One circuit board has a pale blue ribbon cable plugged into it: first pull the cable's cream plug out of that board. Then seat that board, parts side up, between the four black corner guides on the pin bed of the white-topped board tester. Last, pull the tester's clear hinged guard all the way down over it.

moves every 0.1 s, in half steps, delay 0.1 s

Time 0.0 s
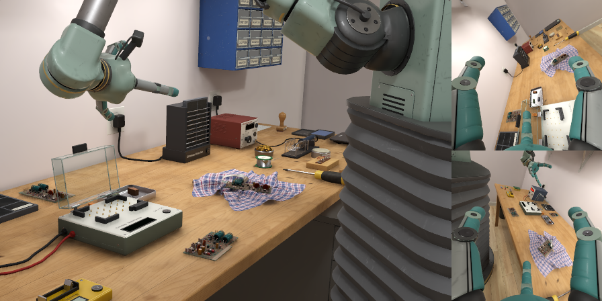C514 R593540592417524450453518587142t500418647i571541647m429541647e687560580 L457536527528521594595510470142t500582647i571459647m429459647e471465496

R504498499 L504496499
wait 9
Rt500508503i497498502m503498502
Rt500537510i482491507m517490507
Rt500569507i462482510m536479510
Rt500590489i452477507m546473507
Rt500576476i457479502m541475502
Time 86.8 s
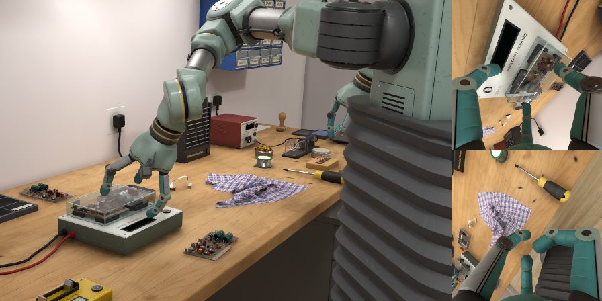C514 R574574615463589527572546448009t500500647i516509609m484510608e666532599 L457588524457586526418475448107t500562647i553469647m447469647e505503563

L486376509493500486500t500516500e533362490
L477376513489500483500t500508499m493496499e539370483
L473382512489500483500i502499500e540386483
L476402511491500486500e534416483
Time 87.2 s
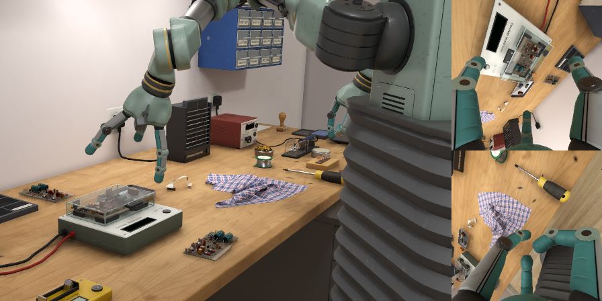C514 R574574615463589527572546448009t500500647i516509609m484510608e666532599 L454568526465591522416480449142t500582646i571459647m429459647e509480561

L483426506492500490500
L493456503
Lt500499501
hold
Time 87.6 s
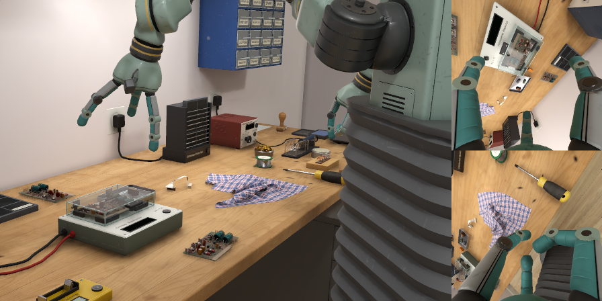C514 R574574615463589527572546448009t500500647i516509609m484510608e666532599 L451556527470594518415483450142t500582646i571459647m429459646e514467558

L502498499
hold
hold
hold
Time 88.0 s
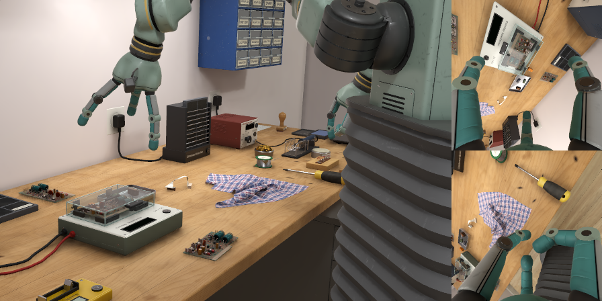C514 R574574615463589527572546448009t500500647i516509609m484510608e666532599 L451556527470594518415483450142t500582647i571459647m429459646e514467558

hold
hold
hold
hold
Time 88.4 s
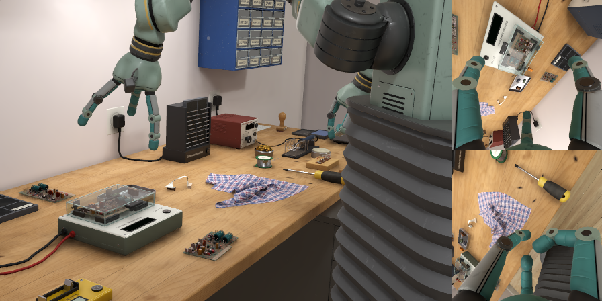C514 R574574615463589527572546448009t500500647i516509609m484510608e666532599 L451556527470594518415483450142t500582647i571459647m429459646e514467558

done
